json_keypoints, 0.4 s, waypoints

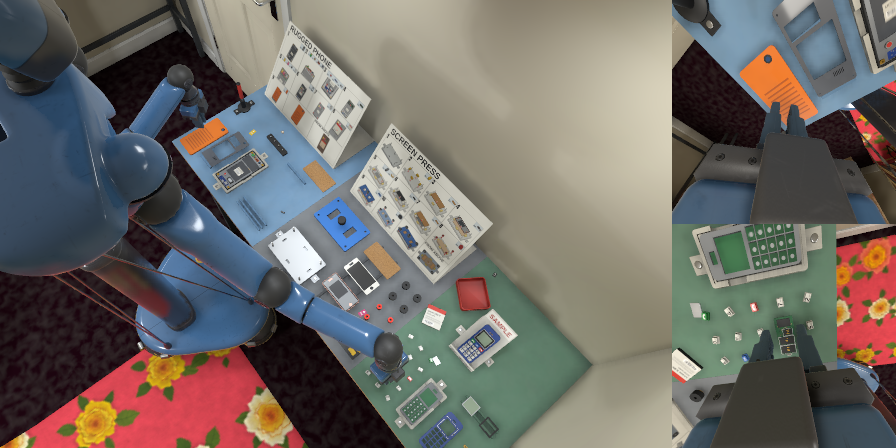R 349 -761 49, 0 -21 -98, -100 -1 0, 36. L 366 273 93, 0 0 -100, -73 -69 0, 13. Base. Camera 146 -769 1407, 25 32 -92, 79 -61 0
{"right": {"points": [348.6, -735.9, 166.0, 376.9, -760.6, 48.7, 321.2, -761.2, 48.6]}, "left": {"points": [366.2, 272.9, 212.9, 354.1, 262.0, 92.8, 378.2, 284.8, 92.9]}, "base": [0.0, 0.0, 0.000]}

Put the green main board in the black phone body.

{"right": {"points": [349.7, -736.6, 138.1, 376.7, -761.5, 20.5, 321.0, -761.7, 21.0]}, "left": {"points": [366.1, 273.0, 212.9, 354.0, 262.1, 92.8, 378.2, 284.8, 92.9]}, "base": [0.0, 0.1, 0.000]}
